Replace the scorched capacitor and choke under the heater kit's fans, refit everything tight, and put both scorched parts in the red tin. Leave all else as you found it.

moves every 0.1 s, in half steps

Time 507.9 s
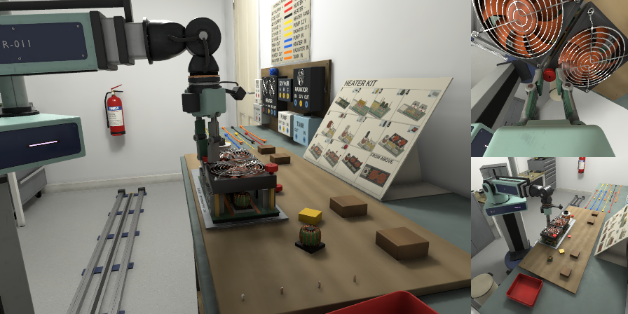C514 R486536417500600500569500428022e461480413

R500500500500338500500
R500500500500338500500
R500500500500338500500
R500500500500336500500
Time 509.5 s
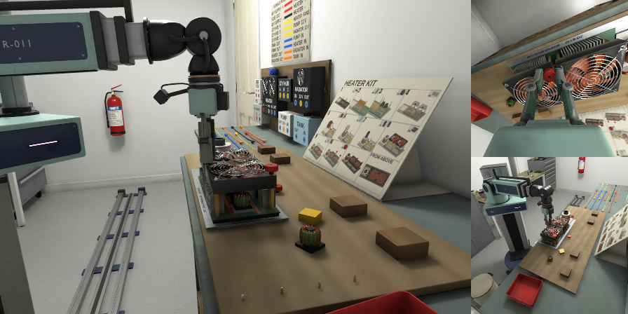C514 R486536417500600500520500598023e461480414

R500500500500640500500
R500500500500656500500
R500500500500660500500
R500500500500662500500
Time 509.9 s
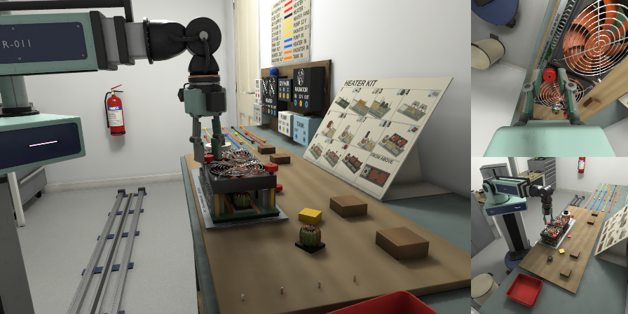C514 R486536417500600500586500550030e461480413

R500500500500662500500
R500500500500662500500
R500500500500662500500
R500500500500664500500
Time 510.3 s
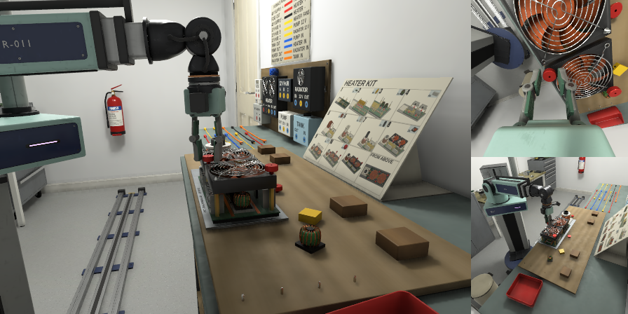C514 R486536417500600500597500475030e461480413

R500500500500664500500
R500500500500664500500
R500500500500662500500
R500500500500662500500
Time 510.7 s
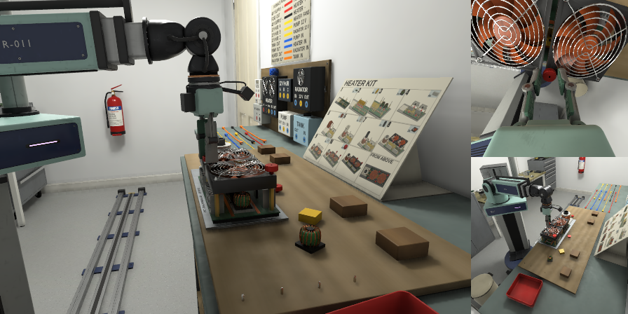C514 R486536417500600500530500405030e461480413

R500500500500662500500
R500500500500664500500
R500500500500664500500
R500500500500664500500
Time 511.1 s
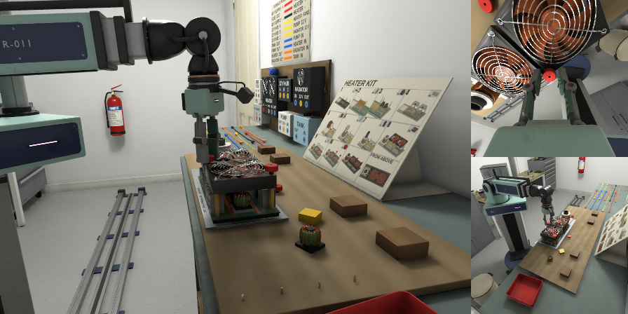C514 R486536417500600500444500417030e461480414

R500500500500662500500
R500500500500662500500
R500500500500662500500
R500500500500664500500
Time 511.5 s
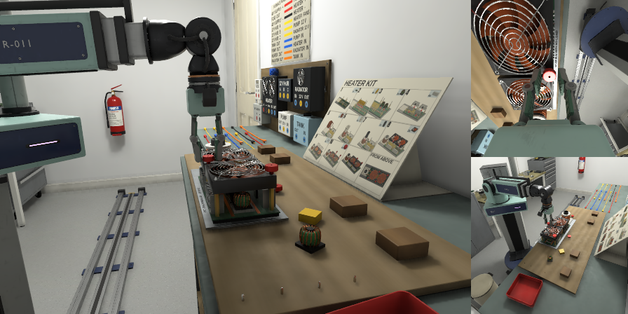C514 R486536417500600500400500491030e461480414

R500500500500664500500
R500500500500664500500
R500500500500662498500
R500500500500646498488
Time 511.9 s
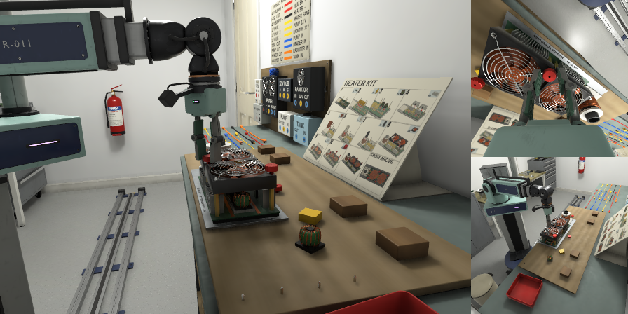C514 R486536417500600500424500565030e461480414

R500500500500564500500
R500500500500468500500
R500500500500392500500
R500500500500356500500
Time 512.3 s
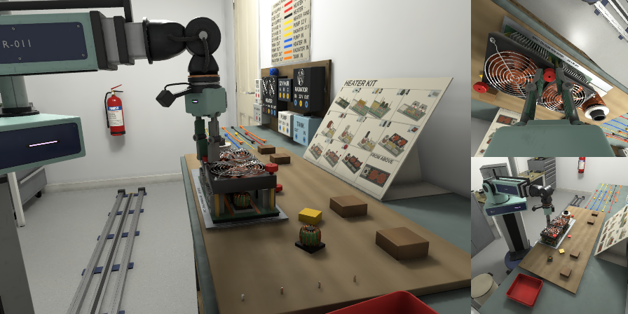C514 R486536417500600500422500563022e461480414

R500500500500342500495
R500500500500338500500
R500500500500338500500
R500500500500338500500
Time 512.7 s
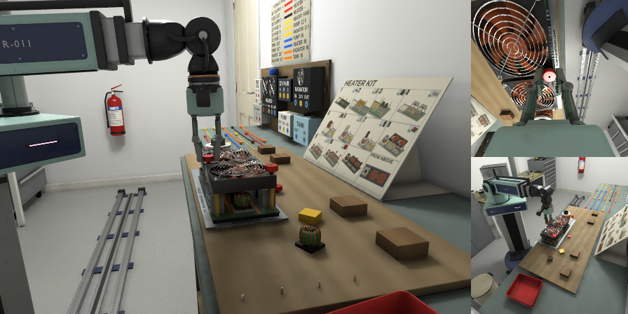C514 R486536417500600500400500491022e461480414

R500500500500338500500
R500500500500336500500
R500500500500336500500
R500500500500336500500
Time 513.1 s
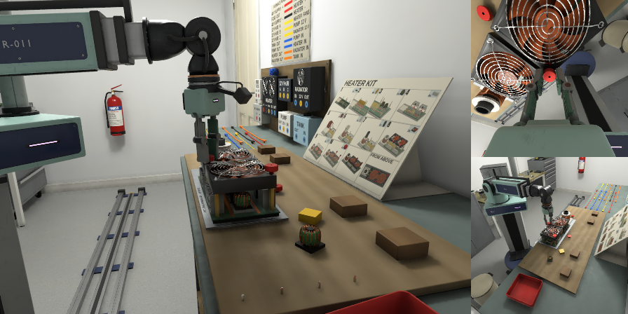C514 R486536417500600500445500417022e461480413

R500500500500338500500
R500500500500338500500
R500500500500336500500
R500500500500336500500
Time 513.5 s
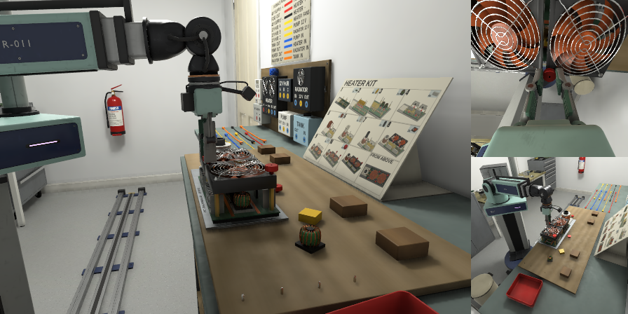C514 R486536417500600500541500409022e461480413

R500500500500336500500
R500500500500338500500
R500500500500338500500
R500500500500336500500
